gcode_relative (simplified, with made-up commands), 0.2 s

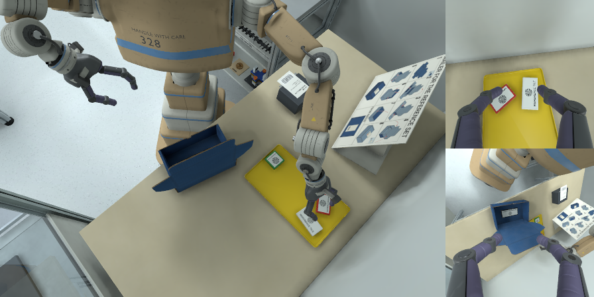R 376 -57 1229, -7 48 -87, -40 79 47, 60, tips 0 -39 146, 0 38 147. L 574 553 919, 42 39 -82, 68 -74 0, 60, tips 0 39 146, 0 -38 147. Base. Camera 755 249 1860, -36 -4 -93, -9 100 -1

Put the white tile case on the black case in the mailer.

T1 G91 G1 X0.5 Y-0.3 Z-0.2 A0.0 B0.0 C0.0 S59.9
T2 G91 G1 X0.0 Y-0.6 Z0.4 A0.0 B0.0 C0.0 S60.5
M100 (base) -11.5 21.6 -2.9
